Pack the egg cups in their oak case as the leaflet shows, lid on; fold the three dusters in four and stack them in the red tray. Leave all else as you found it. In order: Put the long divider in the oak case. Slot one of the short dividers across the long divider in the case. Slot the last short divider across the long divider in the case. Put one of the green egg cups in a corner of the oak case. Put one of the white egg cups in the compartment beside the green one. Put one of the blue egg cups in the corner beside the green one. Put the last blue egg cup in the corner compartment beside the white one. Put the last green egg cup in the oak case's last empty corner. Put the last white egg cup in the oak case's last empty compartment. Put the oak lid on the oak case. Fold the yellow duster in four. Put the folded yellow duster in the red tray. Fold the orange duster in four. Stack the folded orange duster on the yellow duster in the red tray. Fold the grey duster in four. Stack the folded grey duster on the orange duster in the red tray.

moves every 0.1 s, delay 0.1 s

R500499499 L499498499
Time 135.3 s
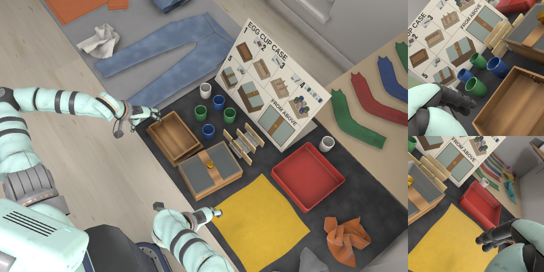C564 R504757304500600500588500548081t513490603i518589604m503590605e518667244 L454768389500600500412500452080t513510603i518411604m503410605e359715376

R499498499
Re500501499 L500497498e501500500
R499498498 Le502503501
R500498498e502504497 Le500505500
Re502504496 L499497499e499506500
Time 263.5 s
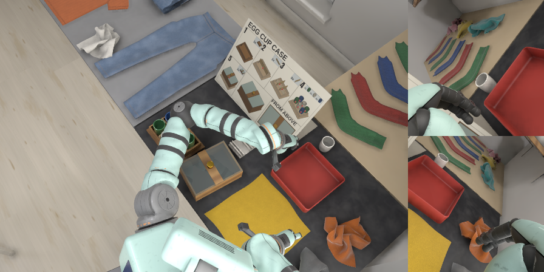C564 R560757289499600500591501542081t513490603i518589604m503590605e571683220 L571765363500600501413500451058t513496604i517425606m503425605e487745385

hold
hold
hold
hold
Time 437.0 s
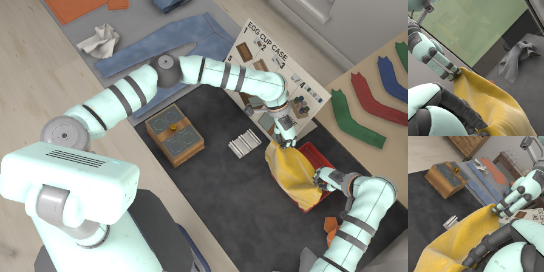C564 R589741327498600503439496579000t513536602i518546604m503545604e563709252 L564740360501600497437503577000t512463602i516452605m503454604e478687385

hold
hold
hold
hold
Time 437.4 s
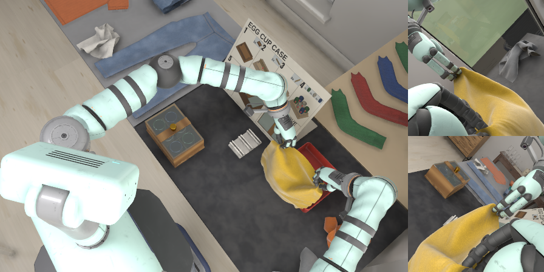C564 R589741327498600503439497579000t513536602i518546604m503545604e563710252 L564741360501600497437503577000t512463602i516452605m503454604e478687385

hold
hold
hold
hold
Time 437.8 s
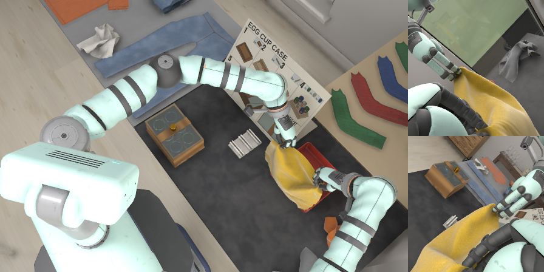C564 R589741327498600503439497579000t514536602i518546604m503545604e563710252 L564740360502600497437503577000t512463602i516452605m503454604e478686385

hold
hold
hold
hold
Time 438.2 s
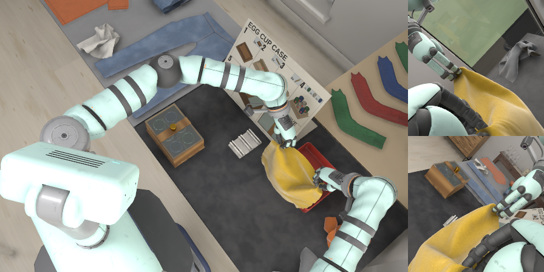C564 R589741327498600503439497579000t513536602i518546604m503545604e563710252 L564741360501600497437503577000t512463602i516452605m503454604e478686385

hold
hold
hold
hold
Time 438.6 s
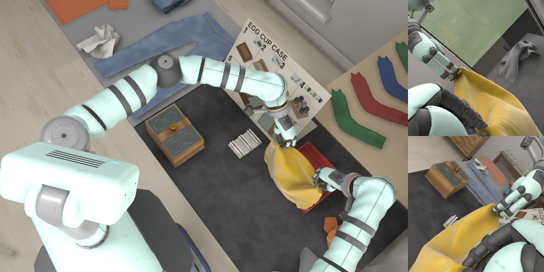C564 R589741327498600503439497579000t513536602i518546604m503545604e563710252 L564741360501600497437503577000t512463602i516452605m503454604e478686385

hold
hold
hold
hold
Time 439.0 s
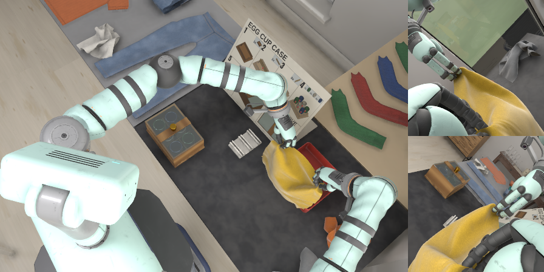C564 R589741327498600503439496579000t513536602i518546604m503545604e563710252 L564741360501600497437503577000t512463602i516452605m503454604e478686385

hold
hold
hold
hold
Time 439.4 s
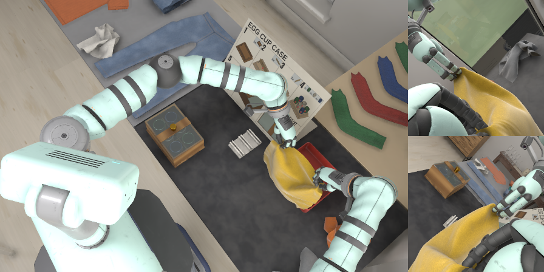C564 R589741327498600503439497579000t513536602i518546604m503545604e563710252 L564741360501600497437503577000t512463602i516452605m503454604e478686385

hold
hold
hold
hold
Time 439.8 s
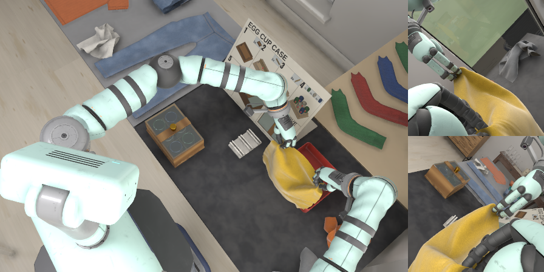C564 R589741327498600503439496579000t513536602i518546604m503545604e563710252 L564741360501600497437503577000t512463602i516452605m503454604e478686385

R495500497 L495500497
R491502494 L491503494
R487504492499500501500 L488505492500500499500
R485506491 L486507491
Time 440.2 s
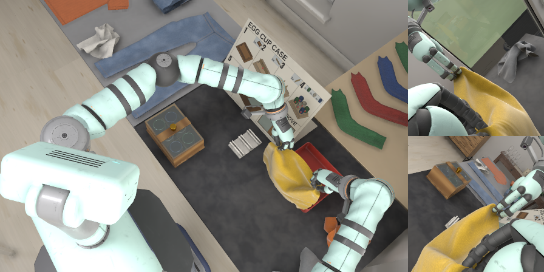C564 R586742325498600503439497580000t513536602i518546604m503545604e563712248 L561742358502600497437504577000t512463602i516452605m503454604e476687388

R486509491 L486509491
R488511492 L487511492500500500500e495502504
R490513493 L489513493
R491514493 L490515493
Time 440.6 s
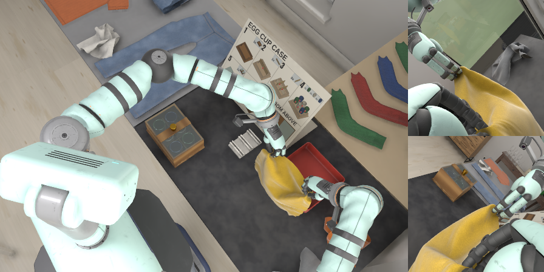C564 R582747322498600502440497580000t513536602i518546604m503545604e562716244 L556747355503600498437504577000t512463602i516452605m503454604e473687390

R490515493 L490515493
R490515493 L490514494
R489514493 L489513493
R489513492 L489513492
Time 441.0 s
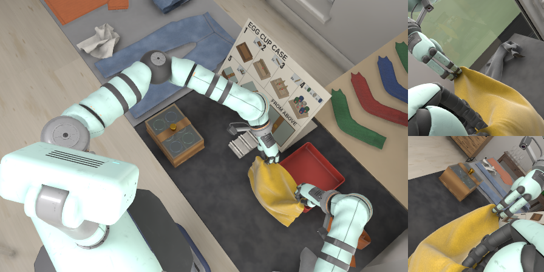C564 R578754319498600502439497580000t513536602i518546604m503545604e559721239 L553754352502600497437503577000t512463602i516452605m503454604e471690391

R489512492 L489513492
R488512492 L488513492
R488512492 L488512492
R488512492e491513493 L488512492e499502501
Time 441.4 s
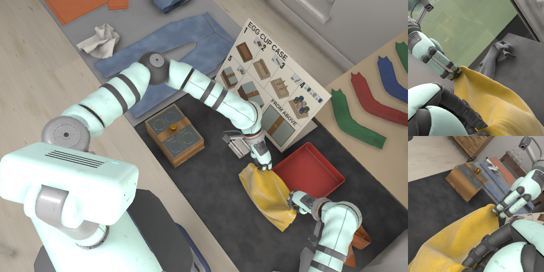C564 R573761315498600502440497580000t513536602i518546604m503545604e556726233 L548761348502600497437504577000t512463602i516452605m503454604e469693392

R488513492 L488512492e500502500
R488513492 L488512492
R489512492 L488512491
R489512492 L488512492
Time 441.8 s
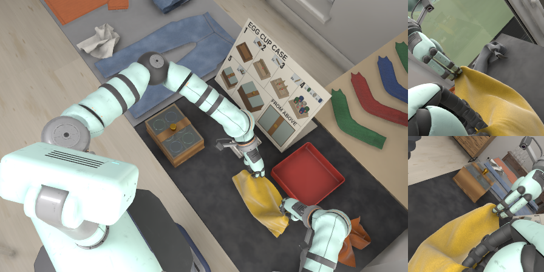C564 R569766312498600502439497580000t513536602i518546604m503545604e553731230 L543766345502600497437504577000t512463602i516452605m503454604e469693392

R488512491 L488512492
R488512492 L488513492
R488512492 L488512492
R488512492 L488512492
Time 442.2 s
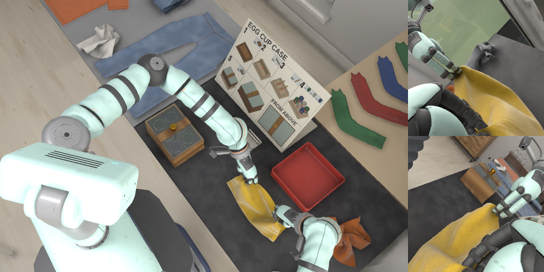C564 R563773307498600502439497580000t513536602i518546604m503545604e549735225 L538773341502600497437504577000t512463602i516452605m503454604e468696393

R488513492 L488512491
R489512492 L489512492
R491509494 L491509493
R494505496 L493506495
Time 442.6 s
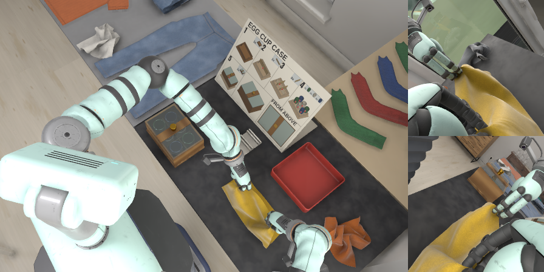C564 R559778304498600502440497580000t513536602i518546604m503545604e546738222 L534779338502600497437504577000t512463602i516452605m503454604e468698392

R496502498 L496502498
R498500499
hold
hold
hold
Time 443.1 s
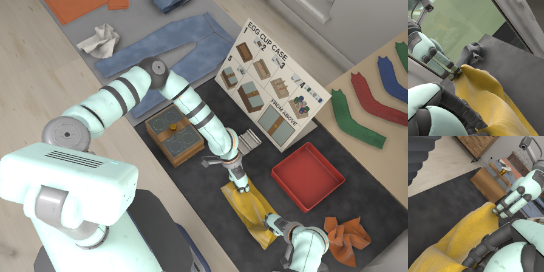C564 R558780304498600502439497580000t513536602i518546604m503545604e545739220 L533780337502600497437504577000t512463602i516452605m503454604e468698392

hold
R500501501 L499501501
R500504504 L500504504
R501507506 L501507506
R502509507 L502509506
R503509507501500499500 L503509507
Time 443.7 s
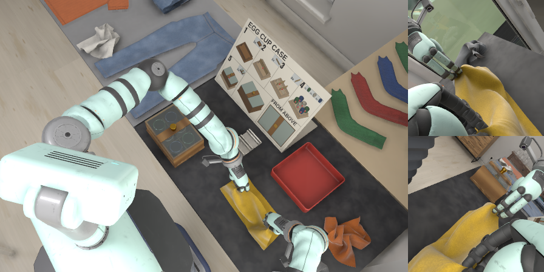C564 R559782305497600502439497580000t513536602i518546604m503545604e544740222 L534782338502600497437504577000t512463602i516452605m503454604e467701392

R504509506 L503509506
R504509505 L504509505
R505509505 L505509505
R506509505 L505510505
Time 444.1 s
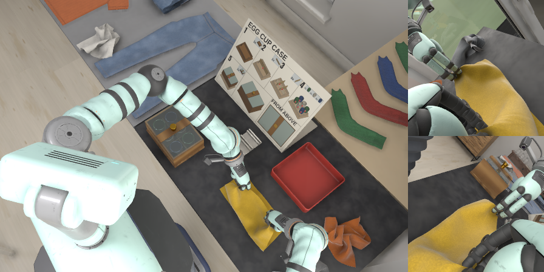C564 R561787308498600503439496579000t513536602i518546604m503545604e544741226 L536787341502600497437504577000t512463602i516452605m503454604e466706391

R506509505 L505510505
R506509505 L506509505
R506509505 L507509505
R506509504 L506509504
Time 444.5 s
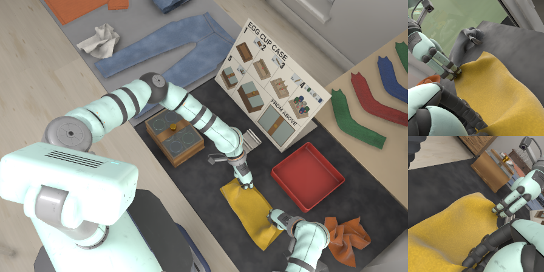C564 R564792311498600503439496579000t513536602i518546604m503545604e543742232 L539792344502600497437504577000t512463602i516452605m503454604e467714387

R506508504 L506508505
R506508505 L506509505
R507508505 L506509505
R507508506 L507508505
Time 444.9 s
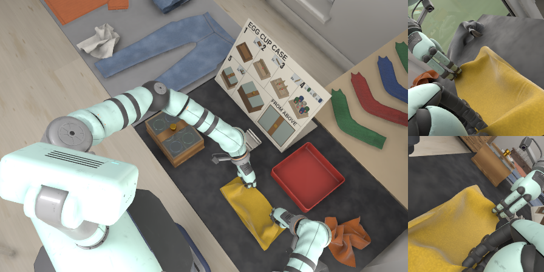C564 R567796313498600503439496579000t514536602i518546604m503545604e544742236 L542796346502600497437504577000t512463602i516452605m503454604e467717385

R506507506 L506507505
R504506504 L504506504
R503503502 L503504503
R501500501
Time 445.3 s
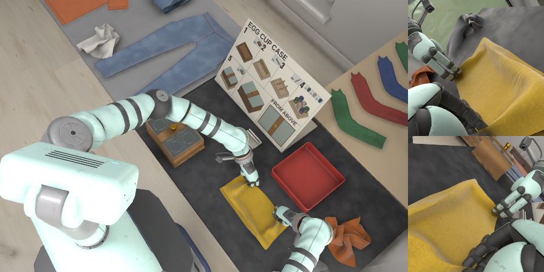C564 R570800315498600503439496579000t514536602i518546604m503545604e544741242 L545800348502600497437504577000t512463602i516452605m503454604e469722380

hold
hold
hold
hold
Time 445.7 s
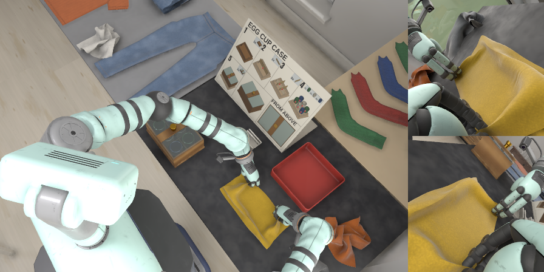C564 R571801316498600503439496579000t514536602i518546604m503545604e544741242 L545801349502600497437504577000t512463602i516452605m503454604e469722380

R499499500
R499499499i499491497 L499499500
Rt500506498i499495498m501500500 L498499500t502494498i501508497m500501500
R500498498t500497501i500501500m500504501 L497498500t501503501i501501499m500497501
R501498498t499491502i500506501m500507502 L497498501t500510502i501496500m500494501
R501498498t499491502i500505501 L498498502
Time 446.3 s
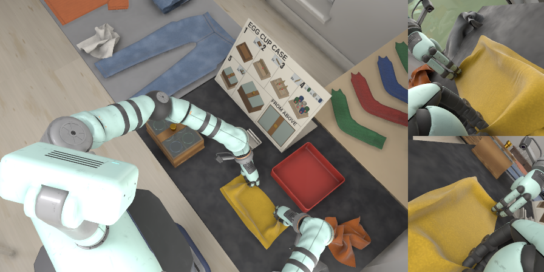C564 R571801315498600503439496579000t513535603i518547605m503547604e544741242 L545801349502600497437504577000t513465603i518452605m503453604e469722380

R500498498t500489502i500507501m500507501 L498498502t500511502i500493501m500493501
R500498498t500495500i500503500m500503500 Lt500505501i500497501m500497501
R500498498t500494500i500505500m500505500 L497498501t500506500i500495500m500495500
R500498498t500499500i500501500m500501500 L497498501t500502500i500498500m500498500
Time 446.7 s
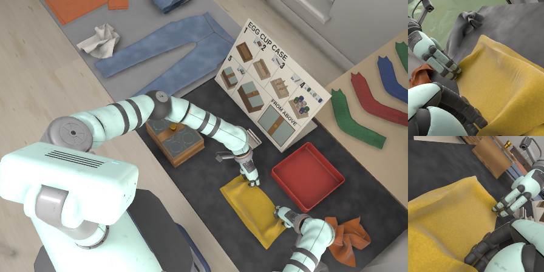C564 R572801314498600503439496579017t513524604i518554605m503554605e544741242 L544801350502600497437504577017t513476605i518446606m503446605e468722381

R500499498t500495500i500505500m500505500 L498499501t500505500i500495500m500495500
R500499498t500498500i500502500m500502500 L498499501t500502500i500498500m500498500
R500498498t500494500i500506500m500506500 L497498501t500505500i500495500m500495500
R501498497t500498500i500502500m500502500 L497498501t500502500i500499500m500499500
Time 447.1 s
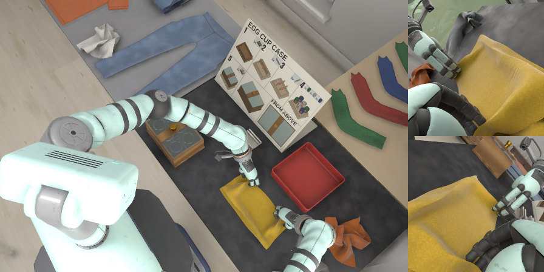C564 R572801314498600503439496579025t513521605i518558605m503558606e544741241 L544801351502600497437504577025t512480605i518442605m503441605e467722381

Rt500494500i500505500m500505500 L498498501t500506500i500495500m500495500
R500498498t500496500 L498498502t500504500
hold
hold
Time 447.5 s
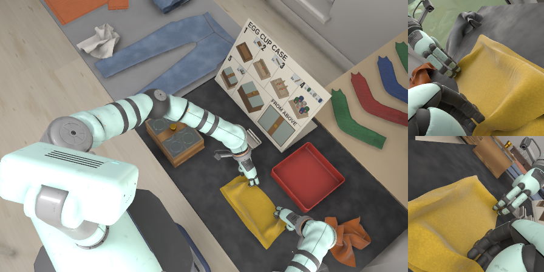C564 R573801313498600503439496579035t512515605i518563605m503563606e544740241 L543801351502600497437504577035t512484605i518437606m503437605e467722382

hold
R499498500t500501500 Lt500499500i500501500m500501500
R499493500t500498500i500502500m500502500 L499493499t500502500i500498500m500498500
R499487499 L498487500
R500483498t500496500i500504500m500504500 L497483502t500504500i500496500m500496500
R501481496t500498500i500502500m500502500 L496481503t500502500i500499500m500499500
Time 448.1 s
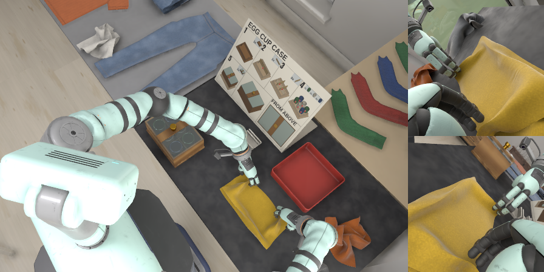C564 R573798313498600503439496580038t512514605i518565605m503565606e545740240 L543799351502600497437503577037t512485605i518436606m503435605e466720383

R504477493t500496500i500503500m500503500 L494477506t501504500i500497500m500497500
R506474491t500498500 L493473509t501502500i500498500m500498500
R506474490t500496500i500503500m500503500 L492474509t500504500i500496500m500496500
R505476491t501498500 L492477508t500502500i500498500m500498500
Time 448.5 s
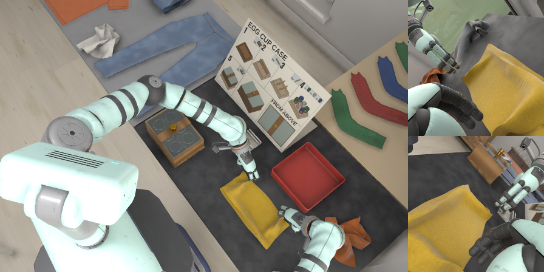C564 R575788310498600503439497580045t512511605i518568605m503568606e549737234 L541788355503600498437503577044t513489605i518432606m503432605e463712391

R504482493t501498500i500502500m500502500 L494482506t500503500i500498500m500498500e496486509
R503488495 L496487504e499490505
R501493497t500499500 L497493502i500499500
hold
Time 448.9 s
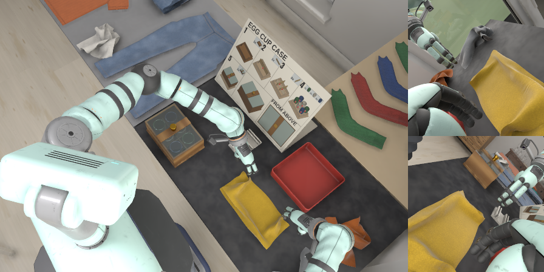C564 R577781307498600503439497580049t513509605i518570605m503570606e550734231 L539781357503600498437504577049t513492605i518430606m503430605e461707394

hold
R499498500
R499499500 L499499499
R496501502 L500501496t500496500i500503500m500502500
R493504504 L501504492t500499500i500501500m500501500
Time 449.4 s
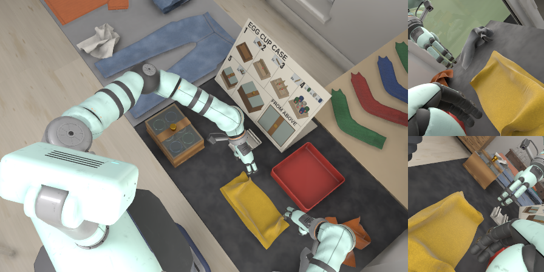C564 R577781307498600503439496579049t513508605i518570605m503570606e550735232 L539781357502600497437504577049t513492605i518430606m503430605e461708394

R491508506t500505500i500497500m500498500 L502507488t500497500i500502500m500502500
R489510507t500502500i500498500 L502509484t500492499i500505499m500504499
R487511508t500504500i500498500 L502511483t500499500i500501500m500501500
R487511508t500509499i500494499m500496499 L502511483t500494500i500505500m500503500
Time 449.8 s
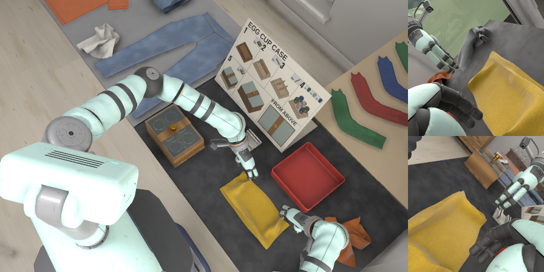C564 R574785310498600503439496580045t513511605i518568605m503569606e549737233 L540785352502600497437504577043t513488605i518433605m503432605e463710391

R488511507t500502500i500498500m500499500 L502510484t500502500i500499500m500500501
R488511507t500507499i500495499m500496499 L503510484t500501500i500501500
R490512506t500497500i500501500m500499500 L502512487t500502500i500499500m500501500
R493514504 L501514490m500501500
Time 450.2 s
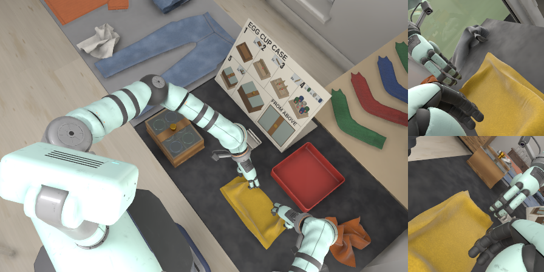C564 R569791313498600503439497579037t513516604i518565605m503567605e546740235 L542790345502600497437504577040t513487605i518435605m503433606e467713387

R496516502 L500516494
R497516501 L499517497
R498512500 L499513499
R499508499 L499509500
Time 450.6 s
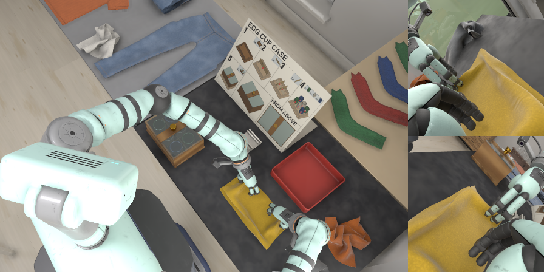C564 R567798314498600503439496579040t513513604i518565605m503566605e543742238 L542798342502600497437504577040t513487605i518435605m503434606e468719383

hold
hold
hold
hold
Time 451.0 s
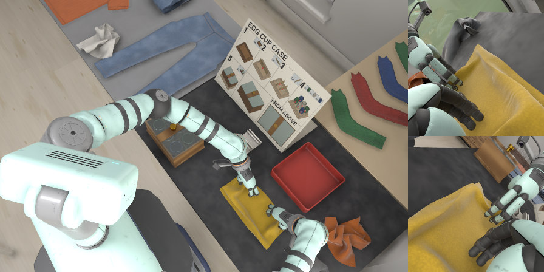C564 R567801314498600503439496579040t513513604i518566605m503566605e542743238 L542801342502600497437504577040t513487605i518435605m503434606e468721381

R499499500 L499499499
R499500500 L499500499
R499500500 L499501500
R499500500 L499501500
R499500500
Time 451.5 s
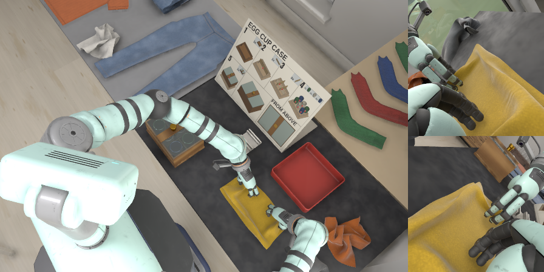C564 R567801314498600503439496579040t513513604i518566605m503566605e542743239 L542801342502600497437504577040t513487605i518435605m503434606e468722381

R499500500 L499500499
R499501500 L499501499
L499501500
R500500499t500498500i500501500m500502500 Lt500502500i500498500m500498500
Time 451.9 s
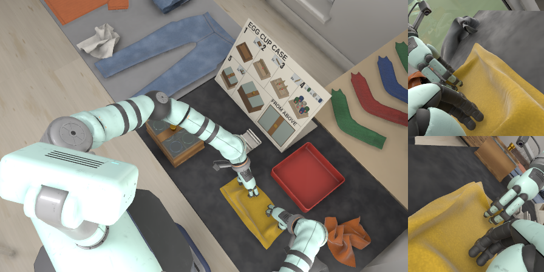C564 R567802314498600503439496579040t513513604i518566605m503566605e542743239 L542802342502600497437504577040t513487605i518435605m503434606e468723380

R500501499 L498500501
R500501499t500497500i500503500m500503500 L497500501t500503500i500497500m500497500
R500500498 L497499501
R500501498t500496500i500503500m500502500 L498500502t500504500i500497500m500497500
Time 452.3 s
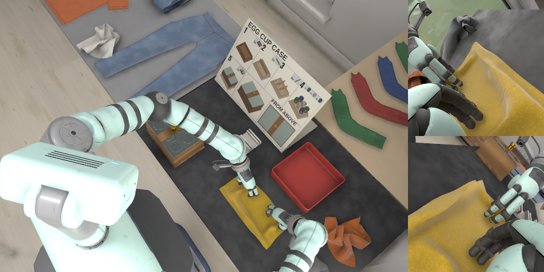C564 R567803314498600503439496579042t513512604i518567605m503567605e542743240 L542803343502600497437504577043t513488605i518433605m503432606e468723380

R500501498t500495500 L498500502t500505500
R500501498t500493500i500503500m500503500 L498500501t500507500i500496500m500496500
R500501497t500492500 L498501501t500507500
R501501497t500490500i500503500m500503500 L498501502t500509500i500496500m500496500
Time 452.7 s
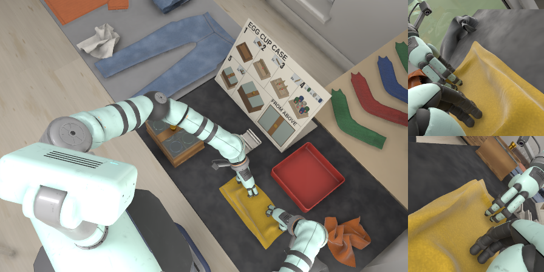C564 R567803314498600503439497579047t513511604i518570605m503570605e542743239 L542803343502600497437504577049t513491605i518429605m503429606e467723380

R501501497t500490500 L497501502t500509499
R501501497t500489500i500503500m500503500 L497501502t500511499i500497500m500497500
Rt500490500 Lt500510499
R501501497t500489500i500503500m500503500 L498500502t500511499i500497500m501497500
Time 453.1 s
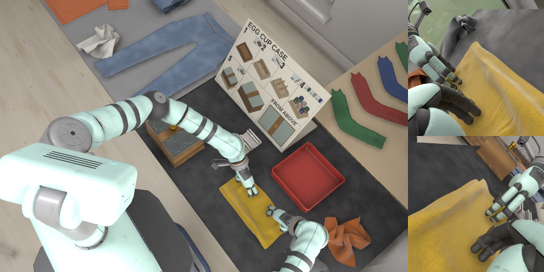C564 R568803313498600503439497579054t512506604i518573605m503573605e542743239 L541803344502600498437503577056t513495604i518426605m503425606e467723381

R501502497 L497501502t500510499
Lt500508499m500498500
R500501497
Lt501505499
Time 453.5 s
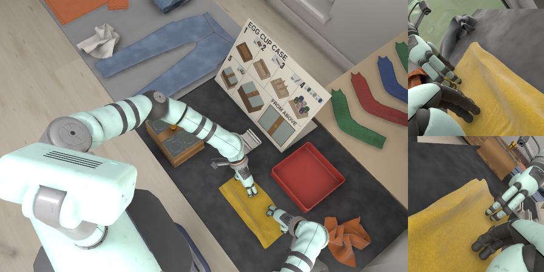C564 R568803313499600503439497580060t512502605i518576605m503575605e542743239 L541803344502600498437503577066t512501604i518423605m504423606e466723381

Rt501494499
Lt501503500
hold
Lt501502500
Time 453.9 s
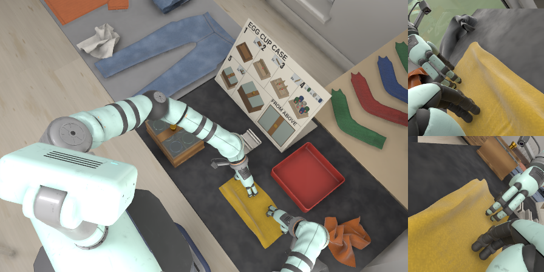C564 R568803313499600503439497579061t512502605i518576605m503575605e542743239 L541803344502600498437503577066t512502604i518423605m503422606e466723381

R500500498t501495498 L498497500t501502500
R500497498 L498490500t501502500
R500493499500500501500t501497499 L499482500t501500500
R499490500t500502500 L498476501t500497500
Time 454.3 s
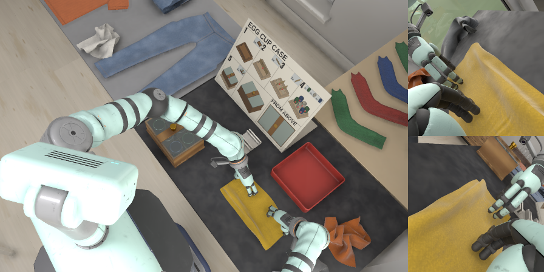C564 R568803312498600503439497579065t513498603i518576605m503575605e542743238 L541801345502600498437503577068t513503604i518423605m503422606e466722382

R498488499t500505501 L495472502t499498500
R497488498t499505501 L492471505t499494501i499504500m500502500
R496490497t499506501i500497500m501497500 L490471507t499497500i500502500
R494493496t500506500i500495500m501498500 L490471508t500495500i500502500e492479515
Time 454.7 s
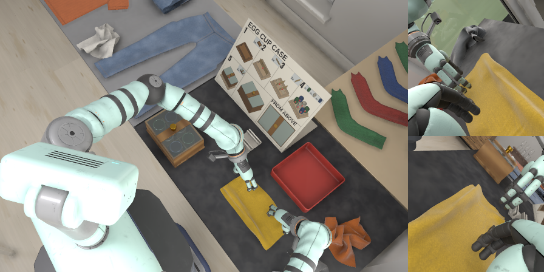C564 R568798312498600503439497579061t513502604i518576605m503575605e543742237 L538789347503600498436503577062t513499605i518425605m503423606e464714389

R493495494t500503500i500497500 L489472508t500491500i500504500m500503499e492479514
R493496493t500505500i500496500m500495500 L489472509t500501500i500501500m500500499e490481513
R493497493t500505500i500495500 L489473509t500496500i500504500m500503500e489482512
R493499494t500505500m500495500 L489473508t500501500i500499500m500501501
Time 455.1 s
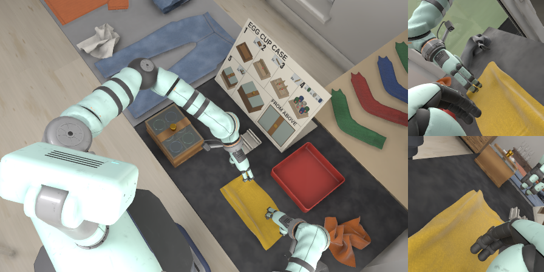C564 R565796309498600503439497579051t513507604i518571605m504571605e543742232 L534777350503600498437504577055t513494605i518427605m503425605e460704396

R495502496t500502500i500498500m500499500 L489473508i500501500m500501500
R497506498t500508500i500495500m500498500 L490473508t500494500i500504500m500503500
R498508499t500501500i500499500m500499500 L490473508t500499500i500501500m500501500
R498509499t500508500i500495500m500497500 L489474508t500492500i500505500m500503500
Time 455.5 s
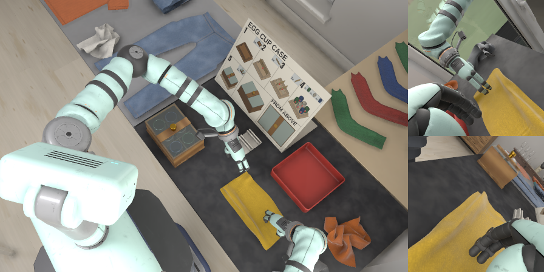C564 R564799308498600503439496579041t513513604i518566605m504568605e542743231 L530765354503600498437504577050t513491605i518430605m503428605e454696401

R499508499t500498500i500501500m500499500 L490477507t500501500i500499500m500501500
R499505499 L493482505
R499502500 L496489503
L498495501
